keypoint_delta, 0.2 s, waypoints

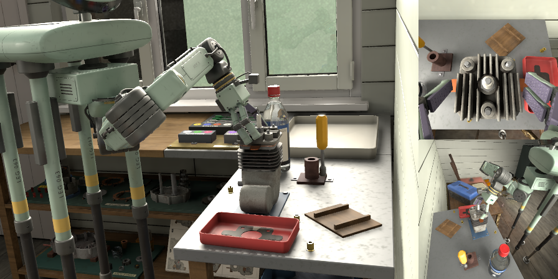R 104 338 1281, 50 85 -17, -32 0 -95, 116. Base. Camera 536, -2 26 97, 100 8 0

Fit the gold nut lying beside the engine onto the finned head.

R499500500501501505499501496 B500500500
